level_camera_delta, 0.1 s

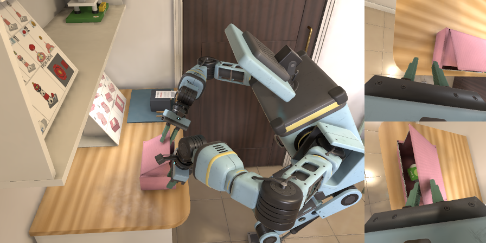R -67 786 957, -43 74 -52, -85 -52 -5, 25. L -42 785 738, -36 91 19, 2 -20 98, 35. Base. Camera 915, 0 58 81, 100 0 0

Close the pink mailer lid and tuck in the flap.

R503510501501500489499 L497499498 B500500500
